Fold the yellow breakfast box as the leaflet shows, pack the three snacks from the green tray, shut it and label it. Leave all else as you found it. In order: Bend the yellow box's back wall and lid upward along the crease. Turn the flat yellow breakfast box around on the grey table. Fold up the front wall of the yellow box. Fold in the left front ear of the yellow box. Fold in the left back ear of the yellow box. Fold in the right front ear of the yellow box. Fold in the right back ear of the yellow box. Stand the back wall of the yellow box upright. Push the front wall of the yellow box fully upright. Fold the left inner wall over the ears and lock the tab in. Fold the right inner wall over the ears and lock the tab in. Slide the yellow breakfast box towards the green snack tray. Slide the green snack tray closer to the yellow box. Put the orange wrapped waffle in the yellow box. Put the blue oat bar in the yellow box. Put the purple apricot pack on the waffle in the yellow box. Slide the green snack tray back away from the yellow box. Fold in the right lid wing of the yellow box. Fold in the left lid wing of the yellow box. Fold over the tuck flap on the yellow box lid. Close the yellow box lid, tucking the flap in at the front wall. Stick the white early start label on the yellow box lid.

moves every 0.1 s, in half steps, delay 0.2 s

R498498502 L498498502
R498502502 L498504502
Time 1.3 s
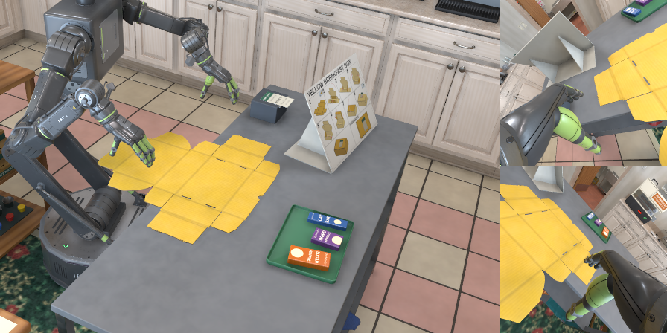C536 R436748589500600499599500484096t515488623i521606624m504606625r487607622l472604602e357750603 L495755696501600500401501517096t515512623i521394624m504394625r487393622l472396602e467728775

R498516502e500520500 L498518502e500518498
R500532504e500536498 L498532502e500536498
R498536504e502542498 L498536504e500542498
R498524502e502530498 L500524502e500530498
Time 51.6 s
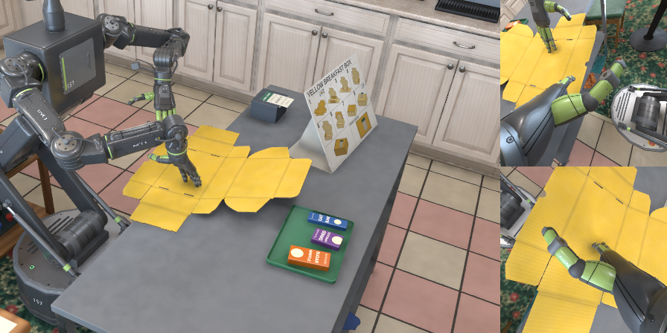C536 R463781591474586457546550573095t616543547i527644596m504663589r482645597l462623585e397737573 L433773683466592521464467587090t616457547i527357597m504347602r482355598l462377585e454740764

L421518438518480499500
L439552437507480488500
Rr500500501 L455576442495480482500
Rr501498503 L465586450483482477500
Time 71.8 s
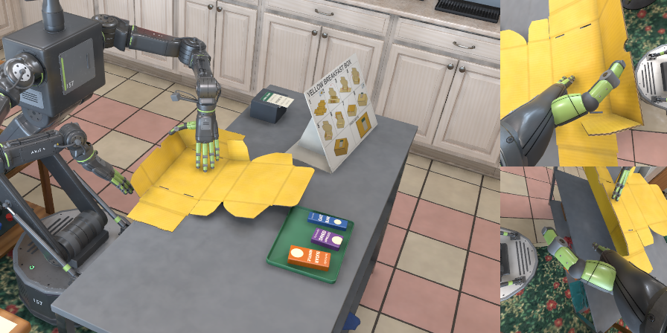C536 R404791597475597492592526530091t616543547i527645595m504653602r482645597l462623585e332736552 L482780659496587549489451586095t616457547i527355595m504339591r480352593l462377585e468727730

R526476471 Lm501511515
R544462454500494500500i500499500 Lr501501501
R561460449498486500500 Lm501511515r500499499
R568462455498478500500i500498502 Lr500500499
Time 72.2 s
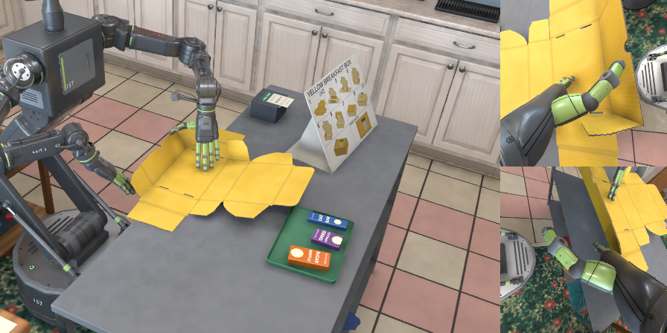C536 R408788593476597492592526531092t616543547i527646594m504653602r482645597l462623585e333735551 L482780659496587549489451587095t616457547i527355595m504339592r482354597l462377585e468727730

R572466466498470502500 Lr500501500
R571472476498464502500r499502497 Lm501511515
R567478487498464504500r499501498
R562480495496464504500m498502498r500500499
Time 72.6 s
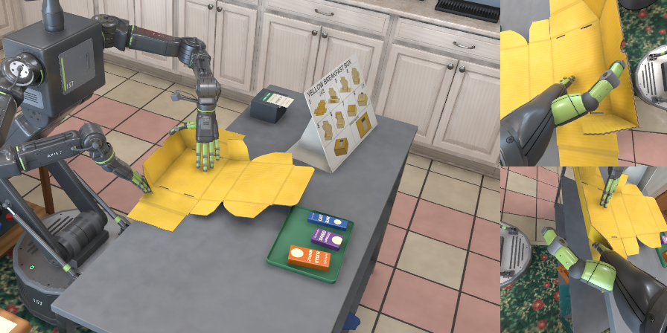C536 R422780584477596487584527547090t616543547i527644596m505652603r482645598l462623585e344737551 L483780659496587549489451587095t616457547i527355595m505340593r482355597l462377585e468727730

R560484503494462504500m498501499r500499501 Lm500510513
R560486511494462504500m497501499 Lm500509511
R559492523494462504500 Lm499508510
R554496533494462504500i500502498m500502499 Lm499506508
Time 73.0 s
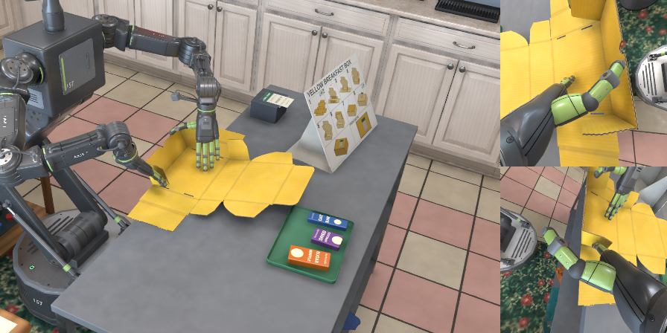C536 R437776583478595477564531570089t616543547i527642598m503652603r482645597l462623585e366739555 L483780659496587548489452587094t616457547i527355595m505341595r482355597l462377585e468727730

R548502541492462504500i500503496m502501499 Lm499504506
R532510546494468502500i501504495m502500500 Lm500502503
R505520554496476502500i501504495 Lm500502503
R490520546496486500500i502503497
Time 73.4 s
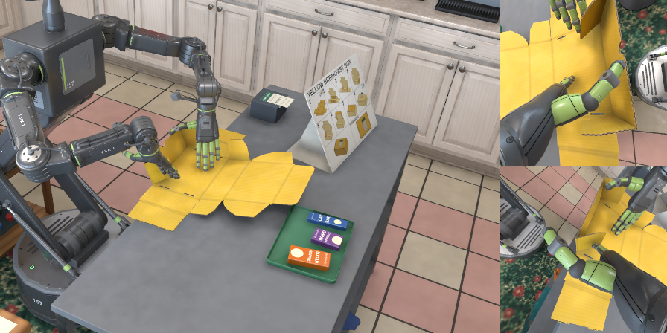C536 R448777590483593468543536583091t616543547i526644596m504653602r482645597l462623585e381739561 L483780659496587548489451587095t616457547i527355595m504340594r482355597l462377585e468727730

R491512526498494500500i502500500 Lm499505507
Ri502496505 Lm499506509
Lm500508511
R501494486502504500500i501495506 Lm500509512
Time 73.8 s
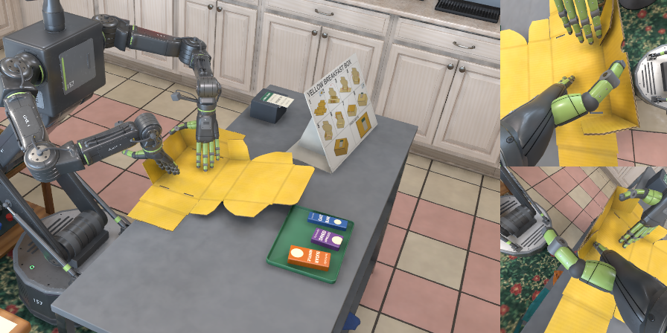C536 R446780596485593465537538585092t616543547i527646594m504653602r482645597l462623585e382741563 L483780659496587549489451586095t616457547i527355595m504339592r482355597l462377585e468727730

R504480460502514498500i501496504 Lm500511515
R497474444504524498500i500498501
R479480447506532496500i499501498
R458492458506536496500 Lm500512515
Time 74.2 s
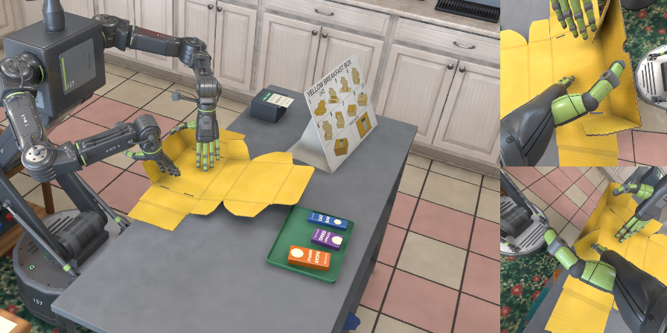C536 R447777590483593469545536582089t616543547i528641600m504653602r482645597l462623585e379739561 L483780659496587549489451587095t616457547i527355595m504340593r482355597l462377585e468727730

R445500471504538496500i499502498
R450506469508534492500
R464510452515526487500 Lm501512515
R488516431519516481500
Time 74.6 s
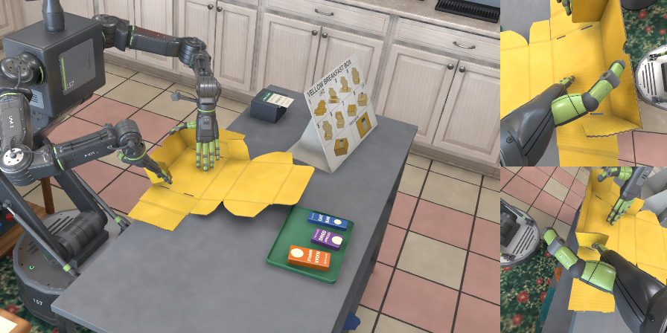C536 R438776583479595477565531570090t616543547i527643597m504653602r482645597l462623585e368739556 L483780659496587548489451587094t616457547i527355595m504341594r482355597l462377585e468727730

R514520417519508479500
R541520414517500481500 Lm502511513
R568518425513494487500e552506511 Lm502509512
R587514438506492492500 Lm503507509
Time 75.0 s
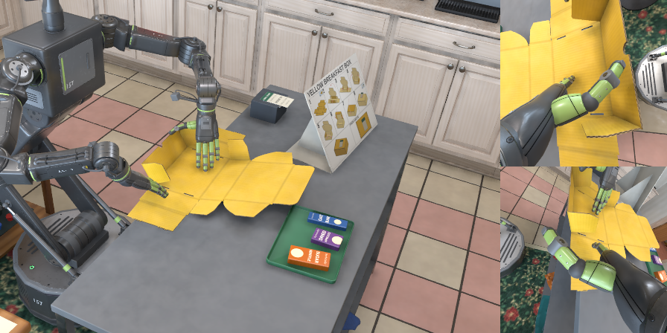C536 R439781565493600494575510566090t616543547i527643597m504653602r482645597l462623585e354741553 L483780659496587548489452587094t616457547i527355595m504342596r482355597l462377585e468727730

R591510445502492496500 Lm503504506
R585510452502492496500 Lm502502503
R572512462500494496500 Lm501501502
R562514469498498496500 Lm499502503
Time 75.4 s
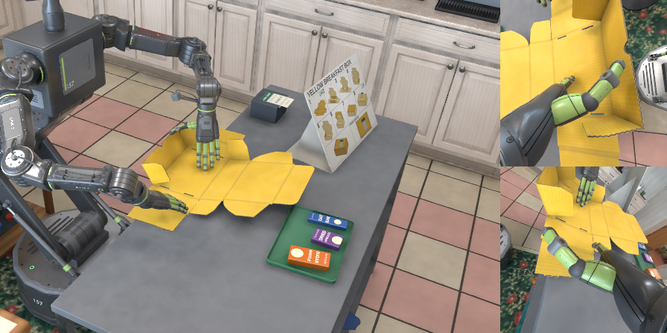C536 R458784553497600499571503570090t616543547i527643597m504653602r482645597l462623585e375740559 L483780659496587548489451587094t616457547i527355595m506341594r482355597l462377585e468727730

R555522477494502494500 Lm498504506
R549538489490508493500 Lm497508511
R538546498488512493500 Lm497511515
R520530503492508496500 Lm497511515
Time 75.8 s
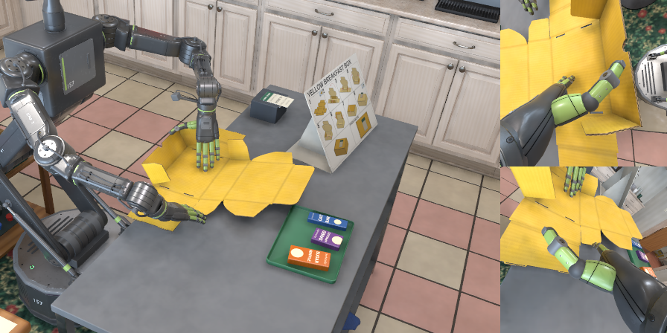C536 R470790548501600496572501569090t616543547i527643597m504653602r482645597l462623585e391736568 L483780660495587549489451586095t616457547i527355595m505338591r482355597l462377585e468727730

R506508502 Lm497511515
Rm500498502 Lm498511515
R500500502498500500500m500497503 Lm500511515
R500500502m500496505 Lm502512515
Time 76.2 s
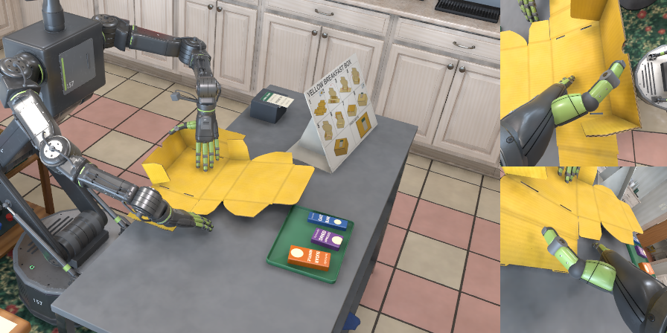C536 R472793547504600493575502566091t616543547i527643597m505655600r482645597l462623585e392738569 L482780659496587549489451587094t616457547i527355595m502340594r482355597l462377585e468727730

Rm499495506 Lm503511514
R502502508502500500500m499494507 Lm504509512
R513508529508498496500m499494507 Lm504508510
R520512547512496495500m499494506 Lm504507509
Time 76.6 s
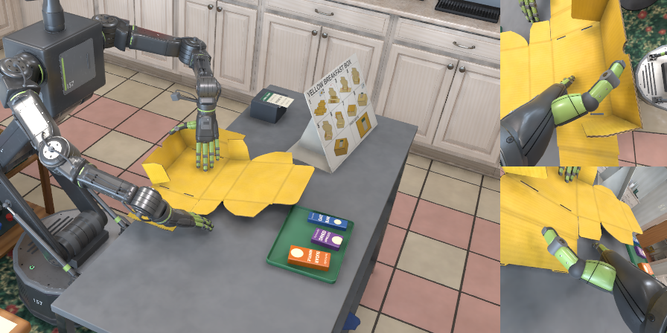C536 R473793548505600493575501566090t616543547i527643597m505654602r482645597l462623585e391738568 L483780659496588548489452587094t616457547i527355595m504342596r482355597l462377585e468727730

R515508555516494497500m501497503 Lm504505507
R501494550514494501500i502502499m504499500 Lm503503505
R486474547506498506500i508503497m506502496 Lm502502502
R470454534498506508500i509503496m505505494e440510461 Lm501501501
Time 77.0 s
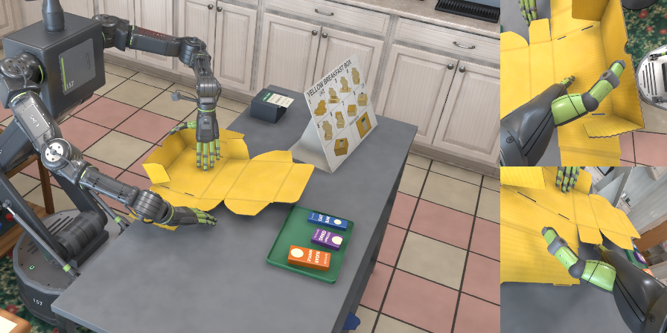C536 R475795557508600505573490568088t616543547i524642598m504650606r482645597l462623585e391742570 L483780659496587548488452587094t616457547i527355595m506342596r482355597l462377585e468727730

R464446538493512510500i508502496m500504496 Lm498500500
R469440552491516512500i504502496m497502499 Lm496499499
R482442571491518514500i498501498m497499501 Lm496499498
R496454584491522516500i492500500 Lm496501501
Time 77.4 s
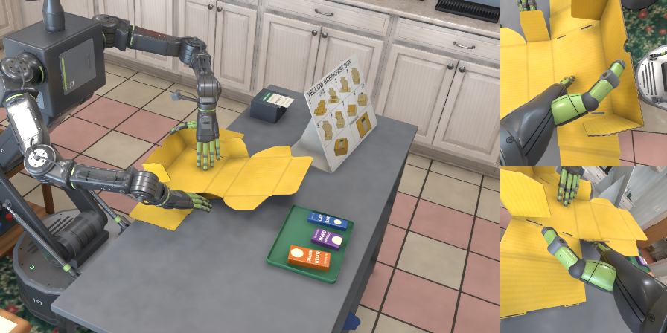C536 R469784566501600500579499562091t616543547i532644595m506654601r482645597l462623585e379743562 L483780660496587549489451586095t616457547i527355595m505340593r482355597l462377585e468727731

R510472587491524516500i489500501 Lm497503505
R524492581491526516500i488497504 Lm499504507
R530514570493522514500i493496505 Lm501507510
R533532554495516510500i502499502m500500501 Lm502510514
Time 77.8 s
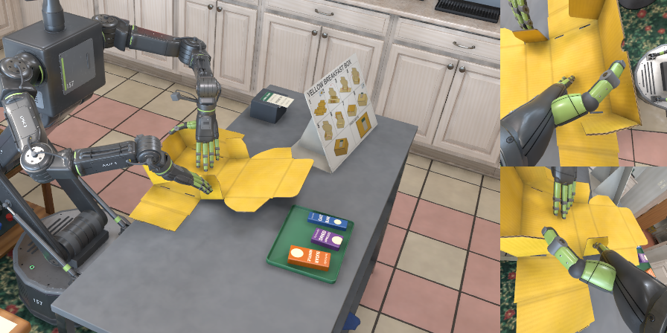C536 R469778583489599494588512546090t616543547i521644597m504652602r482645597l462623585e383741564 L482780660496587549489451586095t616457547i527355595m502339591r482355597l462377585e468727730

R524532533i508501499m500498503 Lm504511515
R511516515500502502500i508502497m501497504 Lm504511514
Ri505503496m501499502 Lm504511515
Rm502502499
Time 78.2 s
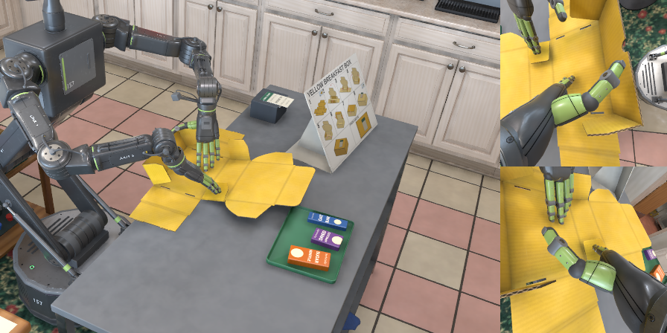C536 R474784590484599493590517539089t616543547i524642599m504651604r482645597l462623585e389742568 L483780659496587548489451587094t616457547i527355595m504340594r482355597l462377585e468727730

R491488484502496498500i501505494m502503496 Lm503512515
R482470461502490494500m502505493 Lm503510512
R479468439505484490500m500505493 Lm502508511
R480482427507478486500i500500499m498505493 Lm501506509
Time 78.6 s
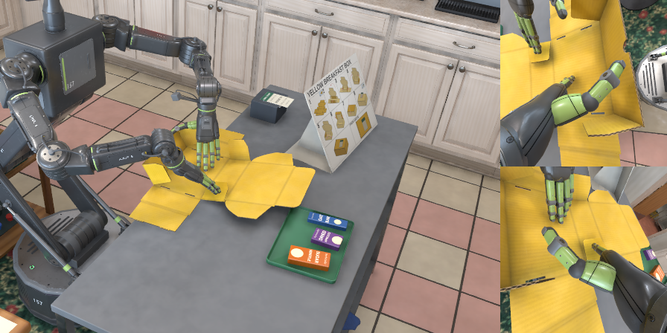C536 R473781587486599493589515542091t616543547i527645595m506652604r482645597l462623585e387741566 L483780659496588548489452587094t616457547i527355595m505342596r482355597l462377585e468727730

R484492425509478486500m498505493 Lm500504506
R489488433509480488500i500498502m499504495
R495466450507484490500m500502497 Lm499505506
R498440470502490494500m500500499e503466488 Lm499506509
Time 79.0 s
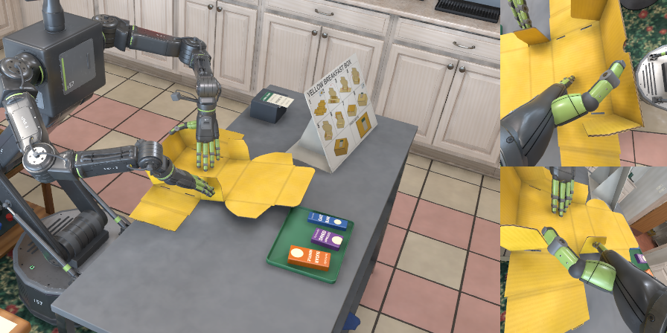C536 R470778572497600498582504556092t616543547i527645595m504656599r482645597l462623585e381741562 L483780659496587549489451587095t616457547i527355595m504340594r482355597l462377585e468727730

R501446486500496496500m500498503 Lm499510512
R500472496m500497503 Lm500512515
hold
Rm500500499
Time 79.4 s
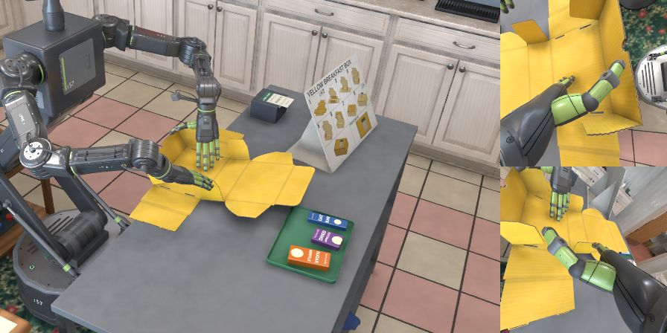C536 R470769567500600500580500560092t616543547i527644596m504656600r482645597l462623585e381736561 L483780659496587549489451587095t616457547i527355595m504340593r482355597l462377585e468727730

Rm500504494 Lm502512514
Lm502512514
Lm503512514
R500500502
hold
Lm502512514
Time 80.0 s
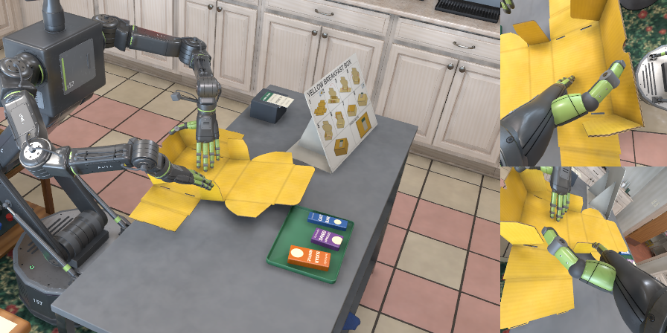C536 R470769567500600500580500560091t616543547i527644596m504653602r482645597l462623585e381736561 L483780659496587548489451587094t616457547i527355595m505341594r482355597l462377585e468727730

hold
Lm501512514
hold
R502498506498496500500t497490516i497480517m500480515r504471521l505491510 Lm500512514
R511492521490484497500t482475543i494450529m500441523r505450524l511473521
R520488533484474495500t458467559l510474519 Lm499512514
R524486541480468495500t431470556i497469511r502477505
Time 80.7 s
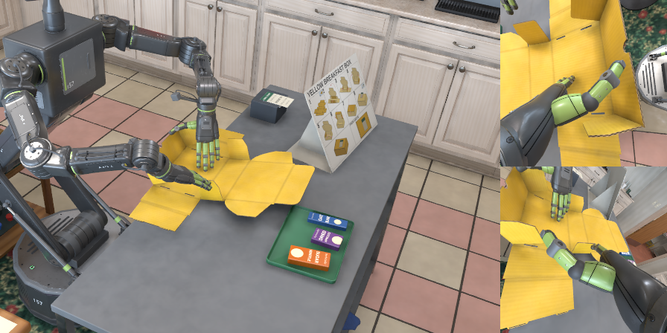C536 R471769569501600497577501564079t612532566i524623614m504629620r485618617l467613596e382735561 L483780659496587548489451587094t616457547i527355595m504341595r482355597l462377585e468727730

R526484541478468495500t416484535i499488502m500489500r501493501l501493503
R526486539478468495500t441497516m500502500r501495500l501496502
R524486539478468495500t471516503i500492501m499500500r500496500
R522486539480468495500t491497500i500499500m499496500l501500500
